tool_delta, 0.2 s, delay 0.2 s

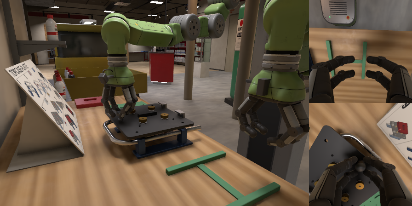R -112 204 601, 0 100 0, -94 0 33, 13, tips 19 -15 147, 18 15 147, -18 14 147, -18 -14 146. L 239 190 376, 0 100 0, 47 0 -88, 24, tips 18 20 131, 18 -20 131, -18 -20 131, -18 20 130. Base. Camera 302, 0 28 96, 100 0 0

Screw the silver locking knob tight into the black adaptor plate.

R499500500500500505490t500505500i500495500m500495500r500504500 L500500500500500500501t500501499i500500500m500499500r500501500 B500500500
